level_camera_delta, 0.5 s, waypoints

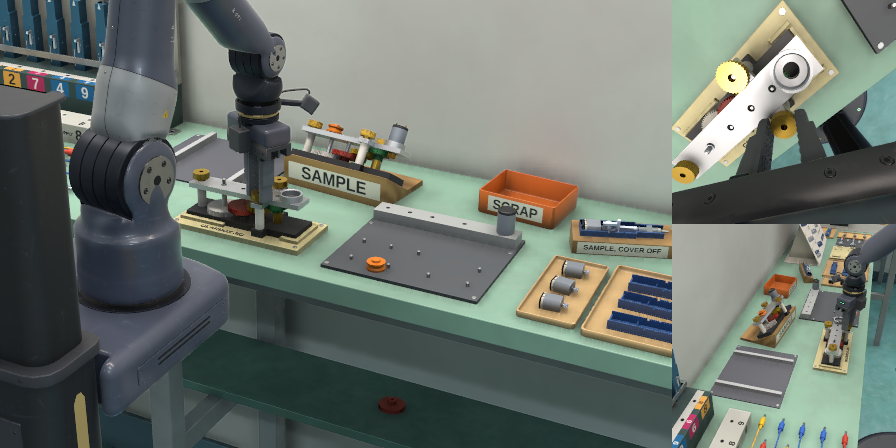R -111 701 1622, 0 100 0, 60 0 -80, 25. Base. Camera 782, 1 42 91, 100 -1 0

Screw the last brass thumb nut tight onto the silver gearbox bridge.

R500499500500625500475 B500500500
